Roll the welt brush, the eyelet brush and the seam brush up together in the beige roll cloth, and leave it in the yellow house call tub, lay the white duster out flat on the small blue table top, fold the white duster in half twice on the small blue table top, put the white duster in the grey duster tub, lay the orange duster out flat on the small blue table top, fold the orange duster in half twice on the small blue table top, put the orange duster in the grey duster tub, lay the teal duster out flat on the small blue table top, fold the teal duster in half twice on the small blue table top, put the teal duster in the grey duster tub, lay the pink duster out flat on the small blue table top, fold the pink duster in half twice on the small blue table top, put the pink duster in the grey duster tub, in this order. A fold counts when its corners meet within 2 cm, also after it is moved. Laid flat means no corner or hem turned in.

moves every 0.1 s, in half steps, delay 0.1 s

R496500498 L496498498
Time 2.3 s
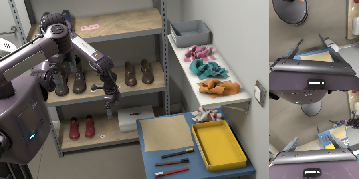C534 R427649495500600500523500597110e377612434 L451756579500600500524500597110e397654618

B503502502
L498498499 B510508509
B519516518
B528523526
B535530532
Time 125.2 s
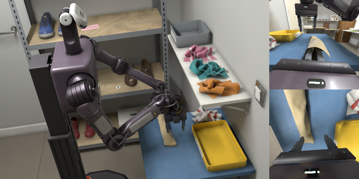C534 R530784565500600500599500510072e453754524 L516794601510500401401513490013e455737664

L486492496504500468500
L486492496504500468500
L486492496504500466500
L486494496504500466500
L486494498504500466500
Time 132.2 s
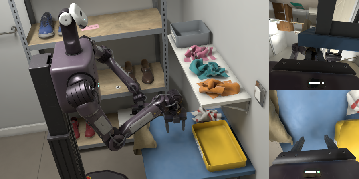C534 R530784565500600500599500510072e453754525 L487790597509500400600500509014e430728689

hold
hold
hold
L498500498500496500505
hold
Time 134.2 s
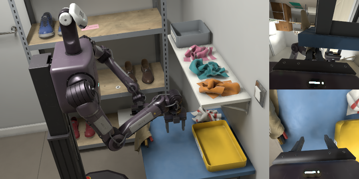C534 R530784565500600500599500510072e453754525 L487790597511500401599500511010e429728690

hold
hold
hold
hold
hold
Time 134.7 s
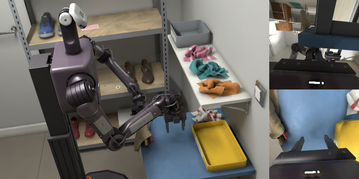C534 R530784565500600500599500510072e453754525 L487790597511500401599500511010e429728690

hold
hold
hold
hold
hold
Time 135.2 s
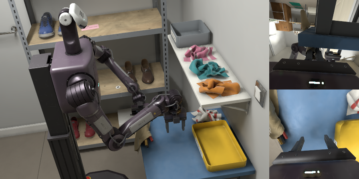C534 R530784565500600500599500510072e453754525 L487790597511500401599500511010e429728690

hold
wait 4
L500500498
L504500498
L510502499
L514502498
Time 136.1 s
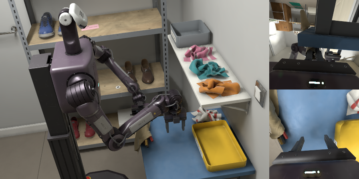C534 R530784565500600500599500510072e453754525 L488790597511500401599500511010e430728689

L519502496
L521504496502500502500
L523504497
L525504497
L527504497502500498500
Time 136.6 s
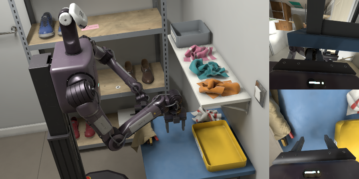C534 R530784565500600500599500510072e453754525 L493790597510499401599501510010e434730687

L529504497
L529504497
L526506499
L524506499
L524506499504500500500
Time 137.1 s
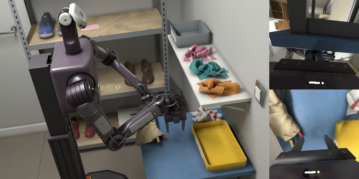C534 R530784565500600500599500510072e453754525 L501791597510499400600500510010e439731684

L520506498
L516506500
L512506499
L506506499
hold
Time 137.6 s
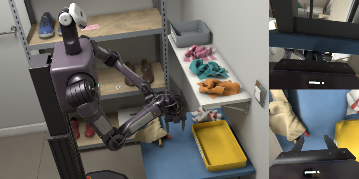C534 R530784565500600500599500510072e453754525 L505791596509499400600500509010e442731682

L500506500
hold
hold
hold
hold
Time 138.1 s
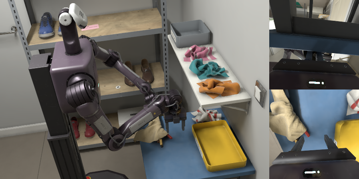C534 R530784565500600500599500510072e453754525 L506791596509499400600500509010e442731682

hold
hold
hold
hold
hold
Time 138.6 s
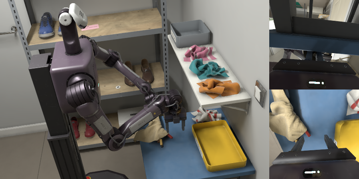C534 R530784565500600500599500510072e453754525 L506791596509499400600500509010e442731682

hold
hold
hold
R485500476500508500495
R469500452500516500500
R457500441500518500495
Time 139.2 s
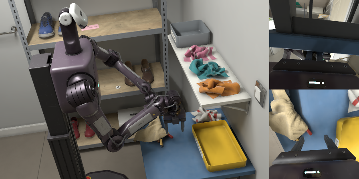C534 R527784560500600500600500504072e450755521 L506791596509499400600500509010e442731682

R449500442500518500500
R446504459
R448510480500504502495
R455518491
R462522494500500500495
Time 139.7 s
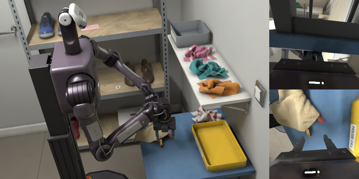C534 R513787551500600500600500496062e437757512 L506791596509499400600500509010e442731682

R476522495500500500495
R490524499
R496526502500500500495
R496528502
R496526500
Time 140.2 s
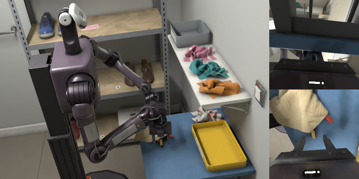C534 R510794551500600500600500496057e432758511 L506791596509499400600500509010e442731682

R498524500500500500495
R498518500
R498510500500500500495
R498504500
R498502500500500500495
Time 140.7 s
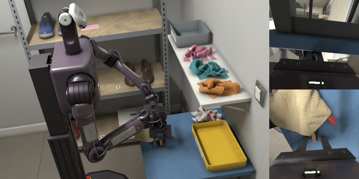C534 R509798551500600500600500496047e430758512 L506791596509499400600500509010e442731682

hold
R500500500500500500495
hold
R498498498500500500495
R498498498
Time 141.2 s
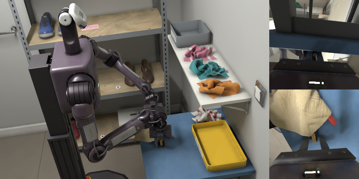C534 R509798551500600500600500496032e431758512 L506791596509499400600500509010e442731682

R498498498500500500497
hold
R500498500500498498497
hold
R498500498500498500497
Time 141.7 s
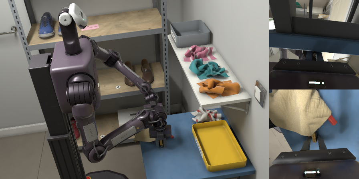C534 R509798551501600500600499496026e430758512 L506791596509499400600500509010e442731682

R498500498
R498500500500500500497
hold
R500498498500500500497
hold
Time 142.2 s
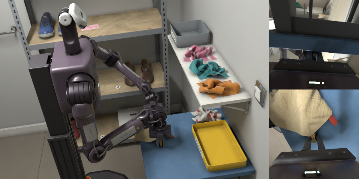C534 R509798551500600500600500497017e431758512 L506791596509499400600500509010e442731682

R498500498500500500497
R498500500
R498500500500500500497
hold
R498500498502500500497
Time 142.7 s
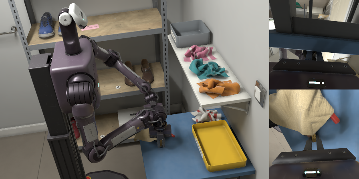C534 R509798551500600500600500497013e431758512 L506791596510499400600500510010e442731682

hold
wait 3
R500500498
R500500496
R499500494
R499500490500502500500
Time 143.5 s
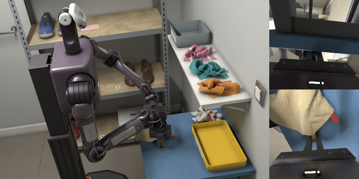C534 R509798551500600500600500497013e430758512 L506791596510499400600500510010e442731682

R499500488
R500498486
R498498486
R497498488
R499500488
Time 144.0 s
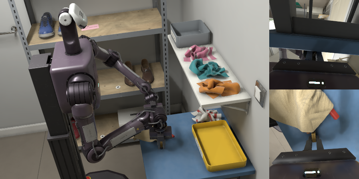C534 R509798548500600500600500496013e429758512 L506791596509499400600500509010e442731682

R499500488
R497498488
R497498488
R499500488
R499500488
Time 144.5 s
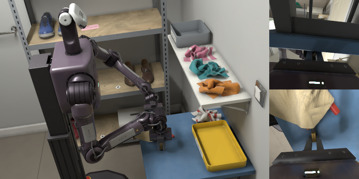C534 R509798545500600500600500496013e428758511 L506791596509499400600500509010e442731682

R499498488
R500498486
R500500486
R497500488
R497498488
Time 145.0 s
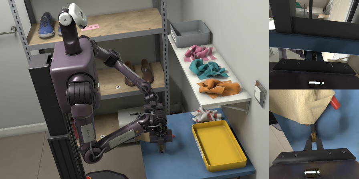C534 R509798541500600500600500496013e427758511 L506791596509499400600500509010e442731682

R499498488
R499498488
R497500488
R497500488
R499498488
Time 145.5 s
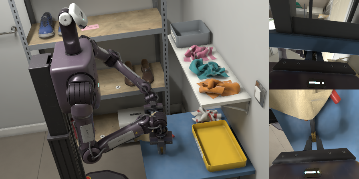C534 R509798538500600500600500496013e426758511 L506791596509499400600500509010e442731682

R499498488
R499500488
R499500488
R499498488
R497498488
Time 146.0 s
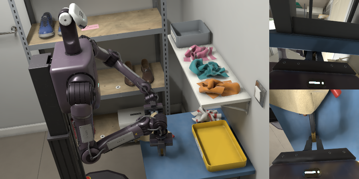C534 R509798535500600500600500496013e425758510 L506791596509499400600500509010e442731682

R497500490
R499500494498502500500
hold
R500500498500500500500
hold
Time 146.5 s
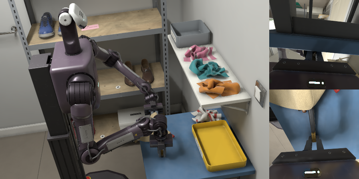C534 R509798534500600499600500495013e425757510 L506791596509499400600500509010e442731682

hold
R499498494
R497498490
R498498484
R499500478
